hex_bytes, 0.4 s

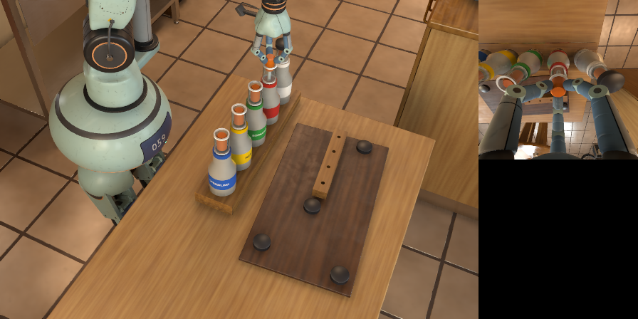R 93 880 1112, 0 100 1, 83 -1 56, 20, tips 0 -18 146, 16 8 146, -15 9 146. Base. Camera 1145, 1 76 65, 100 -1 0

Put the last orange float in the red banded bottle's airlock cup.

8047FD859800800800F7B800800800800800800800800800800800800
